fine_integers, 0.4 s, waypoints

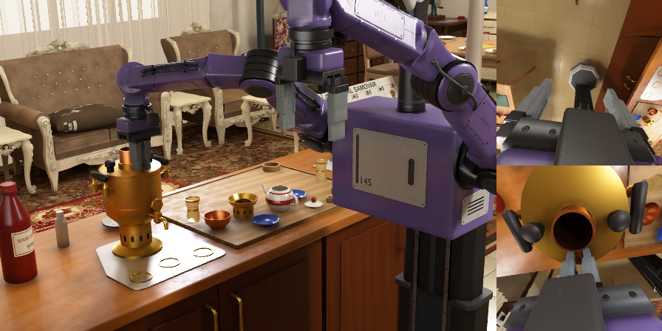R 426 -522 1175, 0 0 -100, -100 -2 0, 15. L 560 170 1409, 0 0 -100, 0 -100 0, 94. Base. Camera 1360 912 1684, -64 -71 -29, -74 68 -3
42555,-52174,117452,-22465,21953,-91,1473,55997,17043,140935,-31413,13,-27,9400,0,0,0

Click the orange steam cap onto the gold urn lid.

42565,-52170,116432,-22456,21945,-52,0,56049,16979,140918,-31406,11,-26,9400,2,0,0
